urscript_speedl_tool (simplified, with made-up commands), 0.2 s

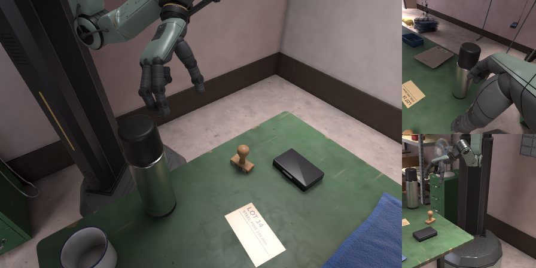R -62 327 464, 25 92 -31, -67 -7 -74, 97, tips 20 -1 149, 30 114 150, 8 115 150, -14 48 80. Camera 550, -4 69 72, 100 6 0

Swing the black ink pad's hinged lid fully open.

speedl(in_tool([0.156, -0.152, 0.073, 0.01, 0.07, 0.25]), a=5)
rq_move(40)
set_thumb([0.000, 0.000, 0.000])
set_index([0.000, 0.000, 0.000])
set_middle([0.000, 0.000, 0.000])
set_ring([0.006, 0.000, -0.002])
